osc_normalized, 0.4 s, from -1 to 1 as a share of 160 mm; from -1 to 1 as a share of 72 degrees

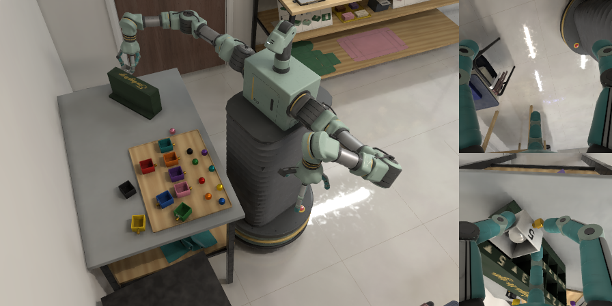R 354 -724 111, 21 5 -98, -67 73 -11, 44, tips 0 -37 147, 18 10 144, -26 18 147. L 300 426 310, 0 0 -100, 0 -100 0, 142, tips 0 82 147, 71 -41 147, -71 -41 147. Base. Camera 975 855 1467, -39 -48 -79, -78 62 1

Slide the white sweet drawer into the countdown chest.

[0.075, 0.024, -0.007, 0.007, -0.018, -0.002, 0.60, 0.000, 0.000, 0.000, 0.000, 0.000, 0.000, 0.000, 0.000, 0.000, 0.000, 0.000, 0.000, 0.000, 0.000, 0.000, -1.00, 0.000, 0.000, 0.000, 0.000, 0.000, 0.000, 0.000, 0.000, 0.000, 0.000, 0.000, 0.000]
